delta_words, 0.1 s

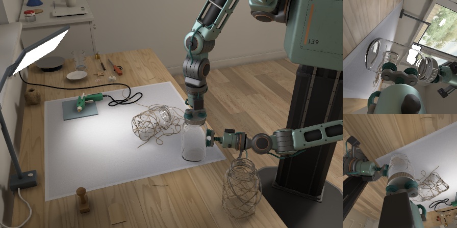R 68 617 972, 0 100 0, -99 0 -15, 0. L 106 697 970, -97 0 23, -2 -100 -6, 0. Camera 777, -1 52 85, 100 2 0

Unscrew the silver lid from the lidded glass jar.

R left 2 down 2 near 1 tipaway 0 L left 2 down 2 near 1 tipaway 0
